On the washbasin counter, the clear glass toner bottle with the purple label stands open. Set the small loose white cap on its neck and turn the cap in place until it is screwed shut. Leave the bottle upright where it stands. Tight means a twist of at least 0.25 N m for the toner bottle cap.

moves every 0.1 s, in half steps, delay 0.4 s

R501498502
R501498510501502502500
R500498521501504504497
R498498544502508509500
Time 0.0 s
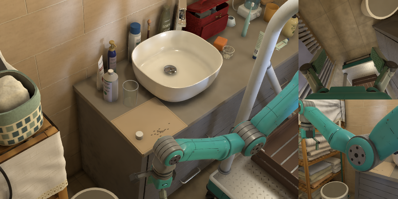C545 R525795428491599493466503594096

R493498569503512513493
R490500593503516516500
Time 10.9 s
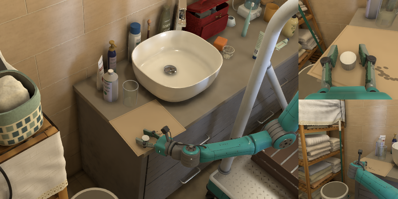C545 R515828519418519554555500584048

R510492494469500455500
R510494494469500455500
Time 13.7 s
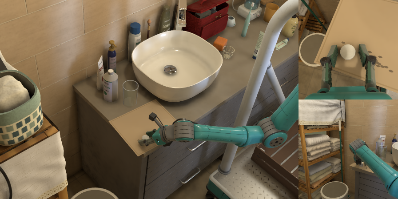C545 R518828517441571539555500583048

hold
hold
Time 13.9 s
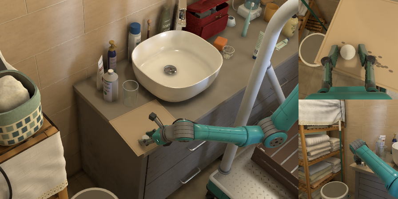C545 R518828517441571539555500583040

R500486503500500500494
R500468506
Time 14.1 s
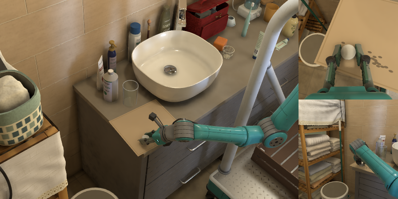C545 R518828517441571539555500583031

R498444510
R495422512500498500500
R493402516
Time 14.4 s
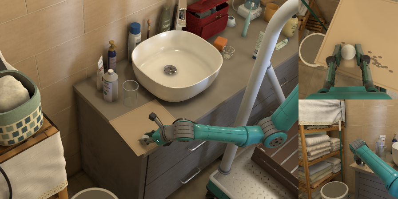C545 R518828517441571539555500583031

R490392522500498500500
R483392533500496500500
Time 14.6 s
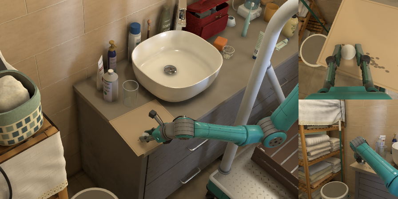C545 R518823518441571539555500583031

R477398546500494500500
R468412561500494500500
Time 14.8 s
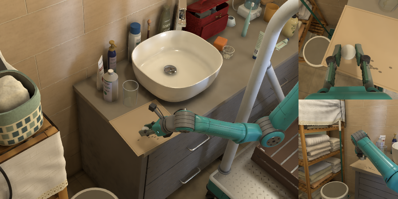C545 R517814519441571538554500584031

R460428576502496499500
R455448589500496500500
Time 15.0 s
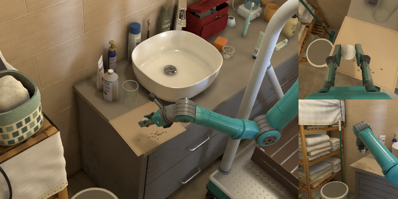C545 R515802522440571537553500585031

R453466596500494500500
R450482598501494502500
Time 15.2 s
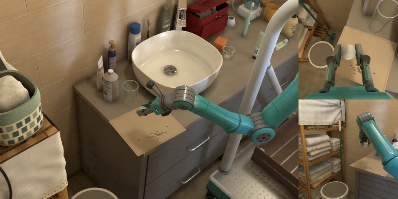C545 R512791528439571536551501586031

R448492600501496502500
R451496597500496503500
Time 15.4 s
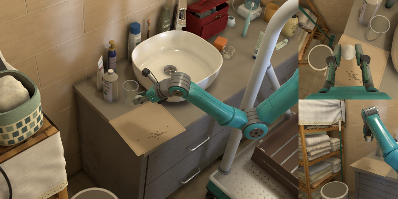C545 R507784537439571535550500587031

R455496589500496503500
R463498574
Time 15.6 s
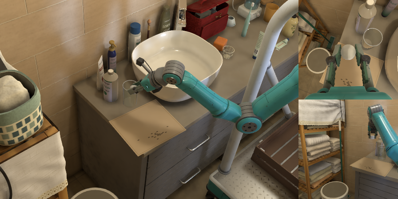C545 R501781548438571533548500588031

R473498557
R484498537
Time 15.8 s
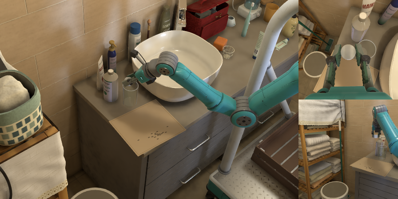C545 R495781559438571533546500589031

R491498521
R497498508
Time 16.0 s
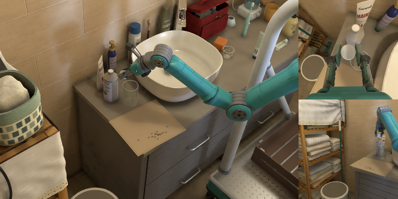C545 R490781568437571532545500589031

hold
R503498500
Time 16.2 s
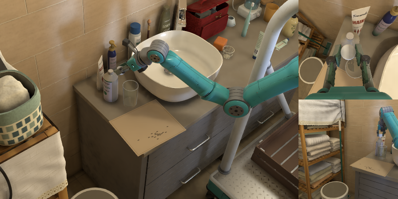C545 R487781574437571532545500589031

R503498500
hold
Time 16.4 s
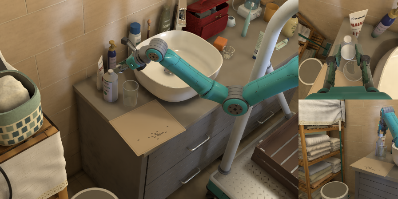C545 R486781576437571532545500589031

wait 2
R503496497
hold
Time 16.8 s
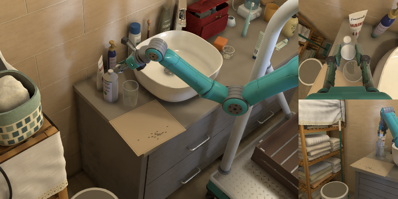C545 R486781576437571532545500589031

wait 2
R495498504
R485498507
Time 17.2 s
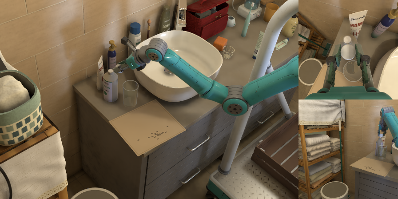C545 R486781576437571532545500589031

R473500515
R466502519
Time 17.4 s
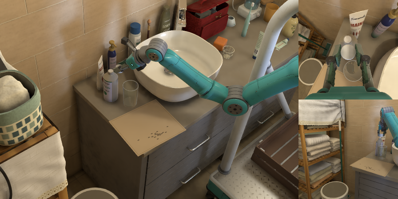C545 R486781576437571532545500589031

R470506515
R478508511
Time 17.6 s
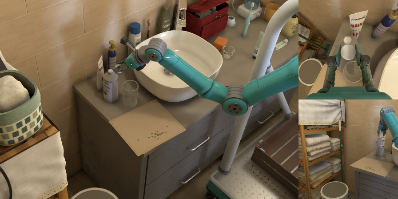C545 R485781576437571532545500589031

R490510506
R498506501
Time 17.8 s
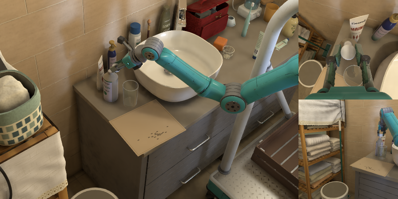C545 R481782578437571532545500589031

R503508500
R503510500
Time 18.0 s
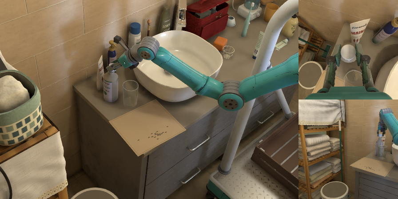C545 R478783579437571532545500589031

R502510499
R502510499
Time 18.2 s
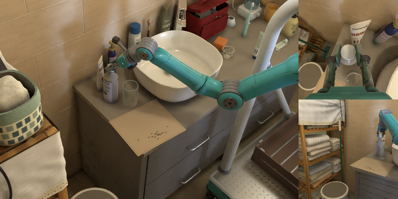C545 R477784580437571532545500589031

R503514500
R503516500
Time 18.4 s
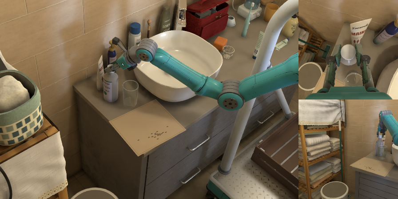C545 R477786580437571532545500589031

R503516500497508497500
R501502502500522500500
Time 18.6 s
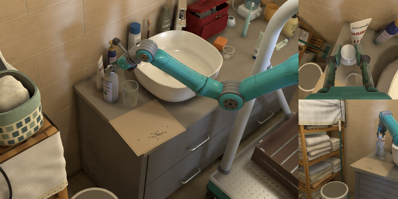C545 R476786580436570532545500589031

R502498499500536500500
R502498499500548500500
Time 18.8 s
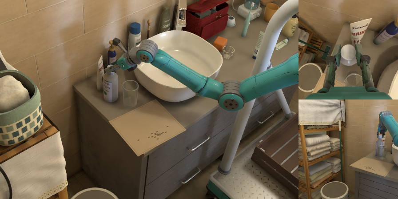C545 R477786580436570532545500589031

R502498499500554500500
R504498499500552500500
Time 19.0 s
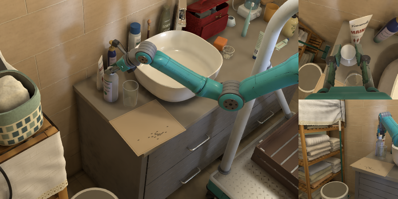C545 R476788580438571535549500587031

R504498499500542500500
R503498500500528500515
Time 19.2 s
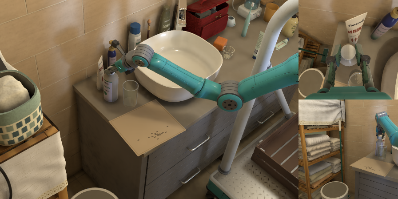C545 R476788580445571544562500578031

R503496500500514500500
hold
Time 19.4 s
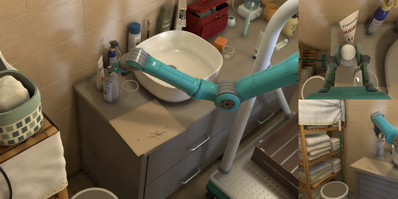C545 R476788580455571554577500564031

hold
R502496499
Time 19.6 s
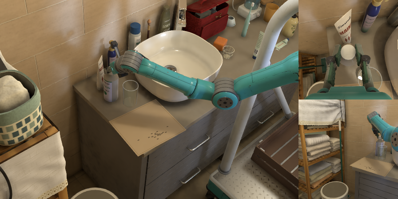C545 R476788580463571560585500552031

hold
R503494500498500501500
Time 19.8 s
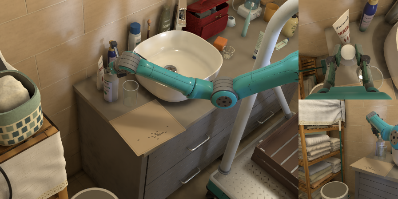C545 R477788580465571562587500549032

R503492500491506505500
R503488500481512511506
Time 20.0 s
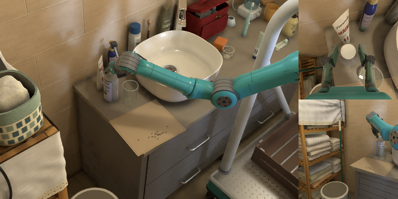C545 R477788580465571562587500549046

R501484502466524521500
R501484502450538527508
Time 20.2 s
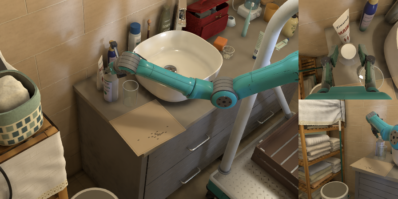C545 R476788580465571561587500549046

R501488502438548526500
R503490500433556526500
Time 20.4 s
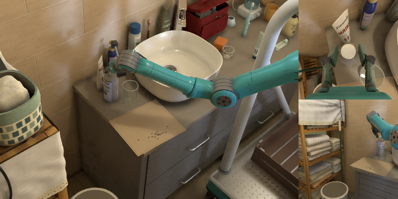C545 R477788580465573559589505546046

R503492500429562521500
R503496500426564516500
